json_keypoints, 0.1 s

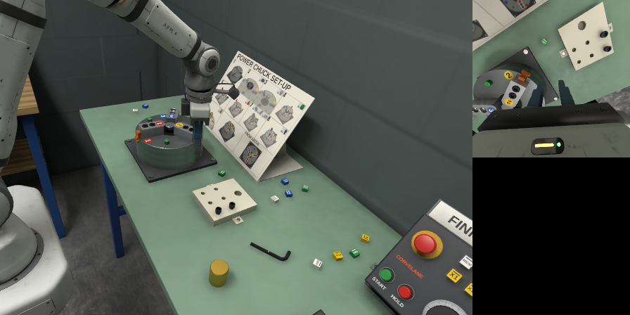R 555 60 1005, 0 1 -100, -47 -88 -1, 29. Base. Camera 146 -556 1474, 55 60 -58, 79 -61 12
{"arm": {"points": [554.7, 59.2, 1125.0, 566.8, 81.7, 1005.2, 543.6, 38.4, 1004.8]}, "base": [0.0, 0.0, 0.000]}

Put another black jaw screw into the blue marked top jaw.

{"arm": {"points": [545.4, 12.1, 1111.8, 546.8, 36.6, 991.8, 544.9, -12.5, 991.8]}, "base": [-0.1, 0.0, 0.000]}
